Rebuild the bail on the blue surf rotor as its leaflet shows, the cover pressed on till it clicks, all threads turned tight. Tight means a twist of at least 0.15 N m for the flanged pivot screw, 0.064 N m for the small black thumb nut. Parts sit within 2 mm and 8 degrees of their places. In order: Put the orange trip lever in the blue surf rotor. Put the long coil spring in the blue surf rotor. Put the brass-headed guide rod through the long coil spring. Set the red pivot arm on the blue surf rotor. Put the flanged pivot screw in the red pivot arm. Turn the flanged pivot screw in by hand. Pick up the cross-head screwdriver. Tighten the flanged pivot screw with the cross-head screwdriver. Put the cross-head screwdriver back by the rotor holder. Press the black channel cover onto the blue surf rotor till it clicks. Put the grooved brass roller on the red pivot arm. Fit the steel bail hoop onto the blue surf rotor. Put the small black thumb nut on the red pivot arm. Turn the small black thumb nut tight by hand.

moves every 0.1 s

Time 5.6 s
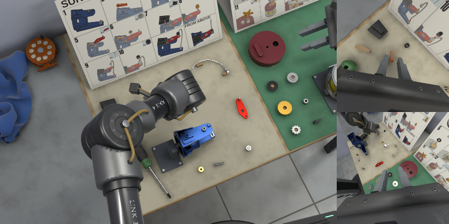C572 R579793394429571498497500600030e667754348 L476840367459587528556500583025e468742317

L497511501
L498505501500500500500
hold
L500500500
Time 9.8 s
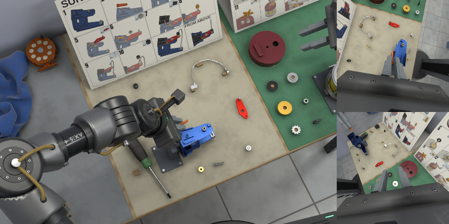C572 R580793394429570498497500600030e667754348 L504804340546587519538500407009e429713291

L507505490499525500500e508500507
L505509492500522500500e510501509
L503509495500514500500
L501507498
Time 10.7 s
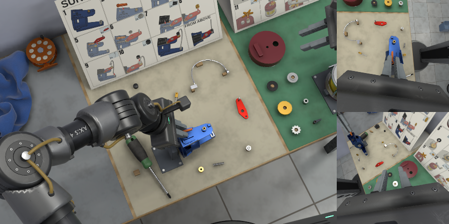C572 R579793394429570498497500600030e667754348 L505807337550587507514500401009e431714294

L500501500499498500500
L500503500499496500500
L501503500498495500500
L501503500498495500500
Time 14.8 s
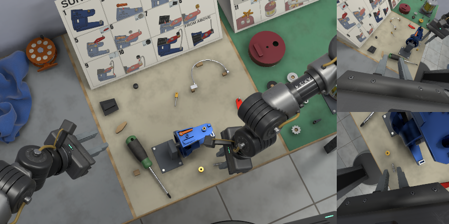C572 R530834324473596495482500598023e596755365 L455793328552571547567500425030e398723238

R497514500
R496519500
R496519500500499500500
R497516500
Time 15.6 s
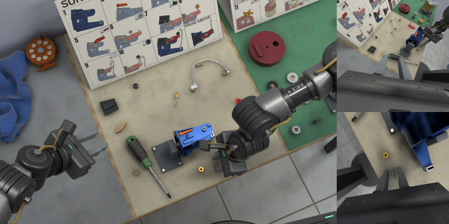C572 R528843324473596495481500598023e595763363 L455793328552571547567500425030e398723238

hold
R500500500500500500484
hold
hold
hold
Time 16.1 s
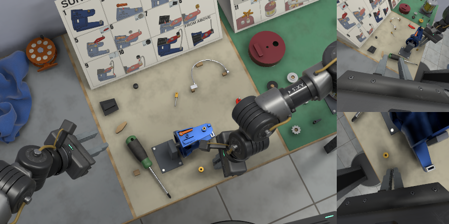C572 R528844324473596495481500598007e595763363 L455793328552571547567500425030e398723238

hold
hold
R501500500500500500497
hold
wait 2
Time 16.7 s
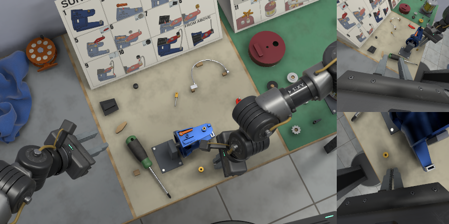C572 R529844324473596495481500598007e595763363 L455793328552571547567500425030e398723238

R500494500
R501486499
R505474497
R510465495
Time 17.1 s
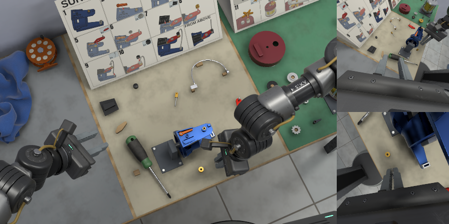C572 R530837324473596495481500598007e595759364 L455794328552571547567500425030e398723238

R511453495500498500500e501458507
R506446497500496500500e497439506
R496443501500495499500e494435503
R485446505499494499500e492444498 Le500501500
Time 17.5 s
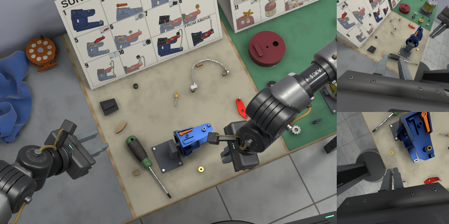C572 R531816323473596494476500597007e594739366 L455793328552571547567500425030e398724238

R470453511499493500500
R461463516499492500500
R455476520500491500500
R455492520500491500500
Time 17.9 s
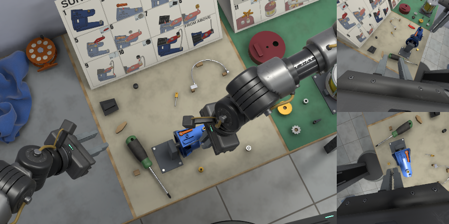C572 R515803329474596490465501594007e588726364 L455793328552571547567501425030e398724238

R466507514500493500500
R480515509500495500500
R492515504
R498510502
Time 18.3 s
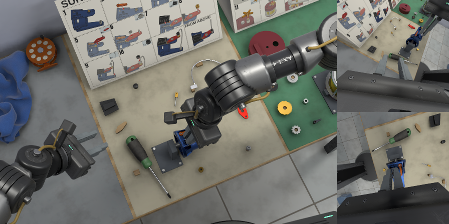C572 R508808333476596488460501591007e581729362 L455793328552571547567500425030e398724238

R500504500
hold
hold
hold
hold
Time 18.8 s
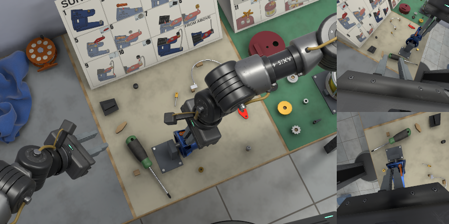C572 R508809333475596488460501592007e581730362 L455793328552571547567500425030e398724238

R502501500
R503503500500500501500
R502504500
R501503501
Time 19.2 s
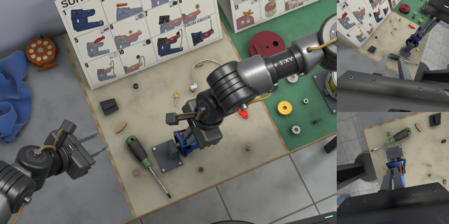C572 R508809333474596488460500592007e582731362 L455793328552571547567500425030e398724238

R501502500
R501502500
hold
hold
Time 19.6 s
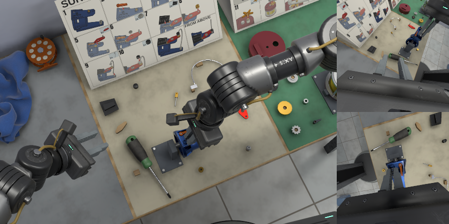C572 R509810333474596488460500592007e582731362 L455793328552571547567500425030e398724238

hold
R500500500500500500509
hold
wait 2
R500497500
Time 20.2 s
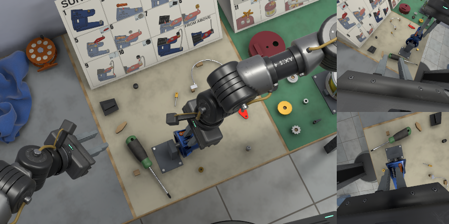C572 R509810333474596488460500592016e582731362 L455793328552571547567500425030e398724238

R500491500
R500485505500500501500
R500480514499500502500
R499483528498500504500
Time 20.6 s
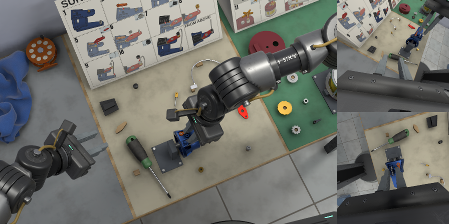C572 R509805335473596488460500592016e584728363 L455793328552571547567500425030e398724238

R499492542498500506500
R499505550497500507500
R498513552497501507500
R497519550497501506500
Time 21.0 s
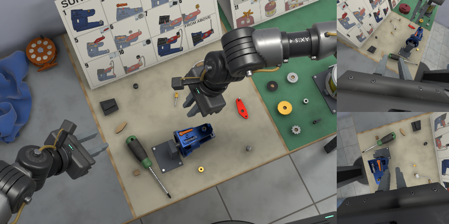C572 R508805353465593484460501592016e592731365 L455793328552571547567501425030e398724238

R496524546498500506500
R494530543499500506500
R493536539499500506500
R492539532498501505500
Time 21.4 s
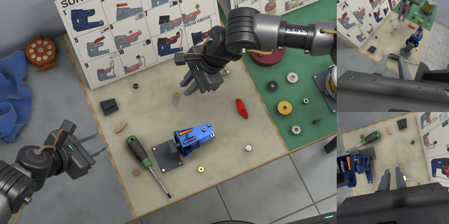C572 R506816370459589482460500592016e593740366 L455793328552571547567501425030e398724238

R492540523498501505500
R492535513
R493528505500500502500
R494516500
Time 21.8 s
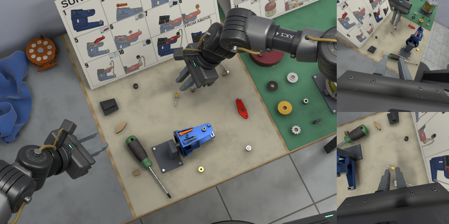C572 R503830377454587480460500592016e588749364 L455793328552571547567500425030e398724238

R498509499
hold
hold
R500499499
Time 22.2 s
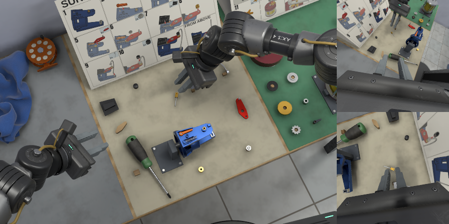C572 R502832377454587480460500592016e587751363 L455793328552571547567500425030e398724238

hold
hold
R497506499
R495513497
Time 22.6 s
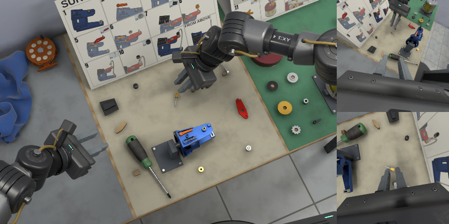C572 R502833377454587480461500592016e587751363 L455793328552571547567500425030e398724238

R493518495
R493518496
R495514498
R497511498
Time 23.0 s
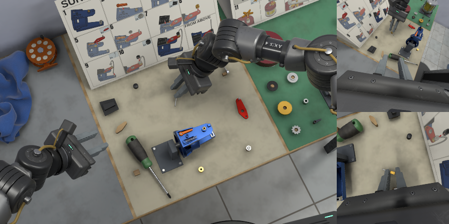C572 R499839375454587480460500592016e583756361 L455793328552571547567500425030e398724238

hold
R500502500
hold
R500500500500500501484
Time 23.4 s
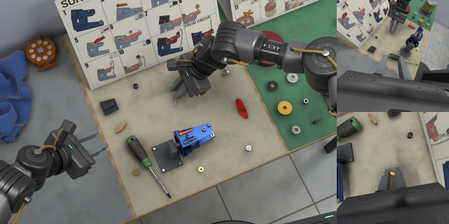C572 R499841375454587480461500592016e582757361 L455793328552571547567500425030e398724238

hold
hold
hold
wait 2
R500494500
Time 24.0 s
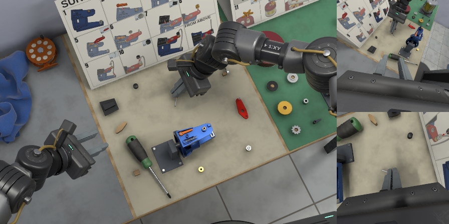C572 R499841375453586480460500592002e583757361 L455793328552571547567500425030e398724238

R501487500
R501475500500502500500
R502466498500503500500
R503457493500507500500
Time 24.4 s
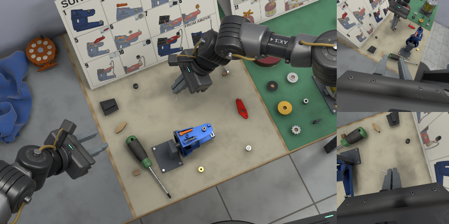C572 R499831374453586482463499593002e586752363 L455793328552571547567500425030e398724238

R506452489500511500500
R510451483500515500500
R514454479499518500500
R517459473499522500500
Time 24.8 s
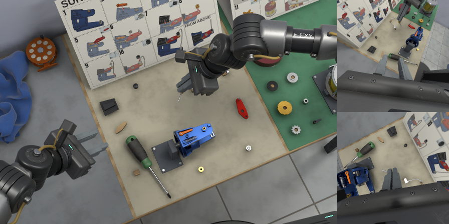C572 R504812368450586493485499599002e598743366 L455793328552571547567500425030e398724238

R519466469499523500500e521482504
R521474465500525500500
R522481464500525499500
R522489465499525499500
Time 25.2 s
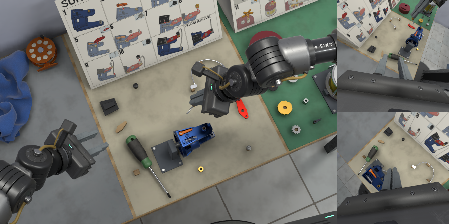C572 R512802354450586510518499598002e604737367 L455793328552571547567500425030e398724238

R521495466499526499500
R520504468500526499500e471473495
R519511471500525500500e459465490
R514516480500520500500e460467488
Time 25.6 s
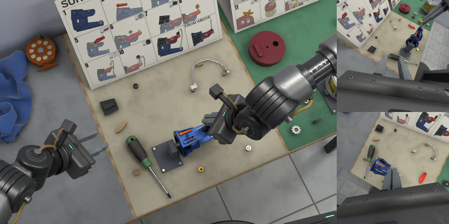C572 R520804342455586526550500587002e594727365 L455793328552571547567500425030e398724238

R509518488500515499500e465480489
R505514495500509499500e477487492
R503509499e487494495
Re496496498
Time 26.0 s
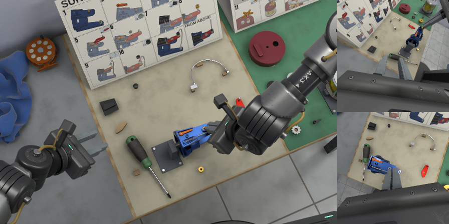C572 R521809340459586530559499581002e584721362 L455793328552571547567500425030e398724238

hold
R500500499
hold
hold
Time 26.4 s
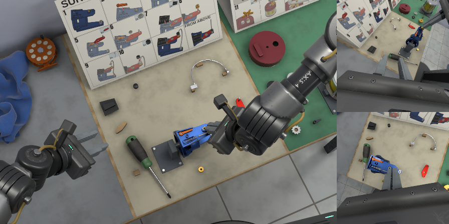C572 R521809340459586530559500581002e584721362 L455793328552571547567500425030e398724238

hold
R500501501499501500500
R499502501
R499502500
R498502499
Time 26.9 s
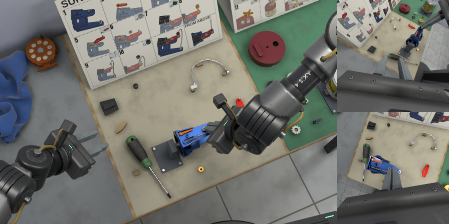C572 R521809340459586530560500580002e584722362 L455793328552571547567500425030e398724238

R498501499
R497501499
R496501499
R496501498
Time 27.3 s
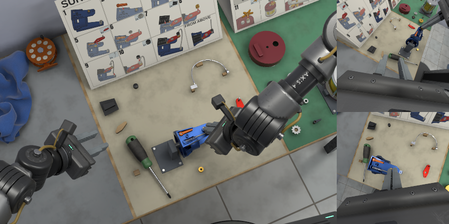C572 R520809340459586530560500580002e583722361 L455793328552571547567501425030e398724238

R496501498
R496501498
R497501498
hold
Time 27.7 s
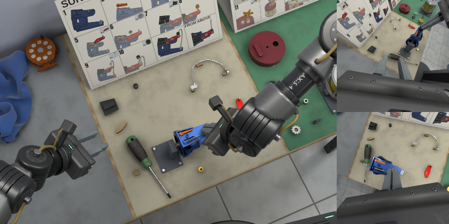C572 R519809339459586530560500580002e581722361 L455793328552571547567500425030e398724238

hold
hold
R496500499
R493500497
R490501496
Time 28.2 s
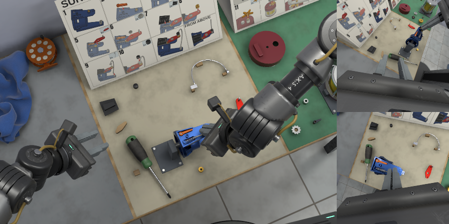C572 R518809339459586530560500580002e580722360 L455793328552571547567501425030e398724238

R490501496
R488501496
R489502497
hold
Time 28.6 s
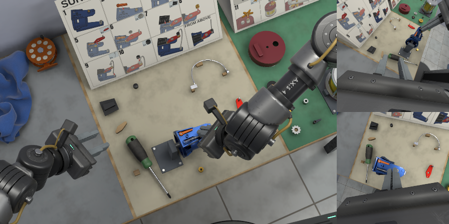C572 R516809338461587531561499580002e576721359 L456793328552571547567501425030e398724239

hold
hold
hold
R501500500500500500510
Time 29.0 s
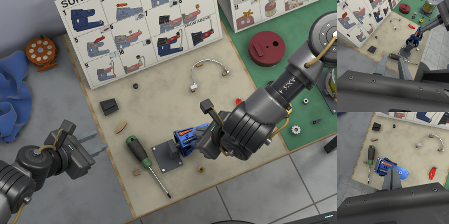C572 R514809337459586530560500580002e576722359 L455793328552571547567500425030e398724238

hold
hold
R500500500
hold
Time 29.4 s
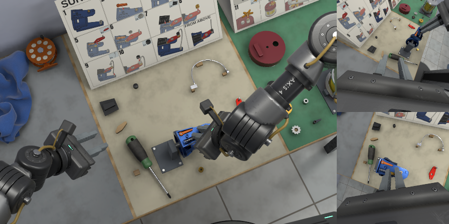C572 R514809337460586530559500580012e576722359 L455793328552571547567500425030e398724238

R501494501
R502488502
R509481507500497500500
R518480514500492500508
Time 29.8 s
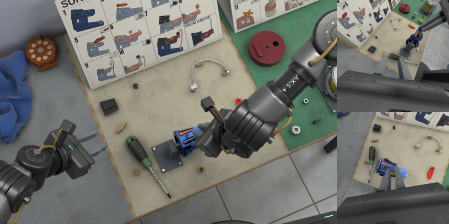C572 R515806338459587529559500581012e579719360 L455794328552571547567500425030e398724238

R530488524500489500500
R538498532500487500500e578512518
R541508535500487500500e584522514
R540515535500487500500e582528507
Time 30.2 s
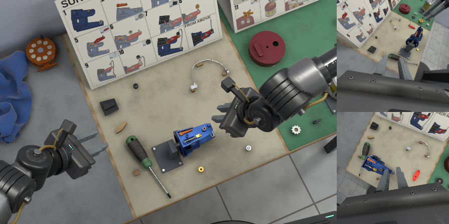C572 R528804349455587522545500590020e607722366 L455793328552571547567500425030e398724238

R538521534500488500500e576531500
R536526534500488500500
R532532532500488500500
R528536529500488500500
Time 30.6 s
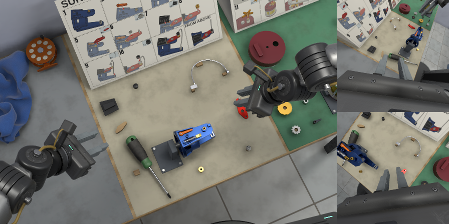C572 R542813362452587515529500596020e633735365 L455793328552571547567500425030e398724238

R521541524500489500500
R512540517500491500500
R504534510500494500500
R499524505
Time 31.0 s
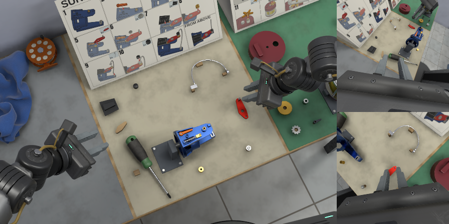C572 R548829370451587508517501598020e640746363 L455793328552571547567500425030e398724238

R498513502501499501500
hold
hold
hold
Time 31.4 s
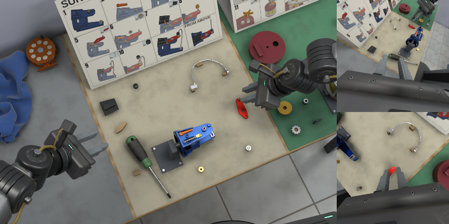C572 R547832371450586508516500599020e640749363 L455793328552571547567500425030e398724238

hold
R496506500500500499500
R493513501
R492518501
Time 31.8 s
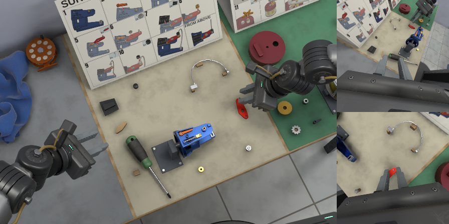C572 R546835371451587508516500599020e638750363 L455793328552571547567500425030e398724238

R494517501500499500500
R495514500
R497510500500500500500
R499505500
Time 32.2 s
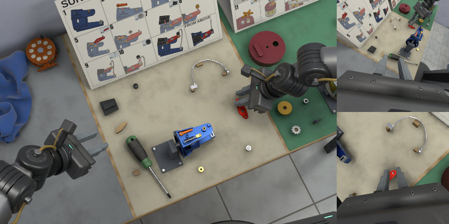C572 R544841371451587508516500599020e635754364 L455793328552571547567500425030e398724238

R500502500
hold
R500500500500500500480
hold
hold
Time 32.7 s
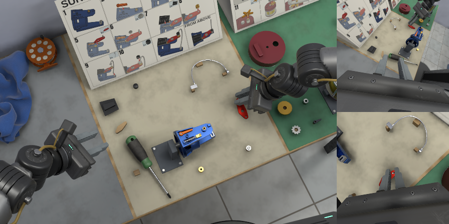C572 R544841371451587508516500599005e635754363 L455793328552571547567500425030e398724238

hold
hold
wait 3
R500494500
R500486500
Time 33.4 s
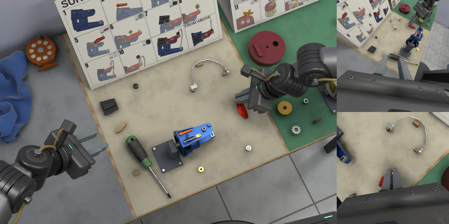C572 R544839371451587508516500599004e635754364 L455793328552571547567500425030e398724238

R500473500500502500500
R499463498499504500500
R495452495498509499500
R491447490497515499500e488463505
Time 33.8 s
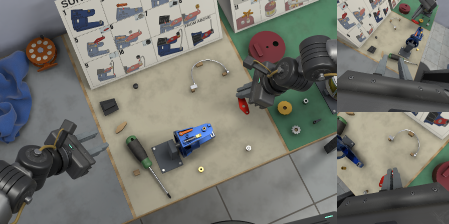C572 R543824370452587510524502597004e636746364 L455793328552571547567500425030e398724238

R485448485497521499500e476460506 Le500500500
R482454480496525499500e464461506
R479465477496527499500e454464505
R479473476495527500500
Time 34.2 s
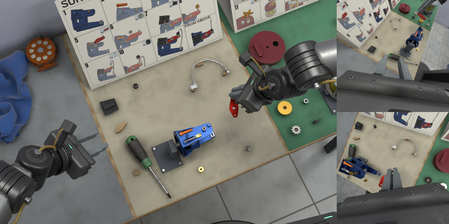C572 R536807362458588521555506583004e624731366 L455793328552571547567500425030e398724238

R478482476495528501500
R478487476496528501500
R479494476496528501500e434473490
R481498477496528502500e435469484
